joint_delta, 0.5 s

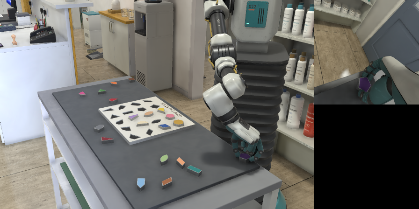R joints 53 -11 42 29 -84 -75, 601 -14 829, 0 0 -100, 12 99 0, 28, tips 15 25 124, 24 68 125, 6 69 124, -10 40 61, -21 40 55. Torso joints 359. Base. Camera 1567 -83 1426, -89 -21 -41, -23 97 0

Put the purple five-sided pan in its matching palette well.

R469499606493432532484t501510498i499493499m500494500r500500497l500501497 B500500500
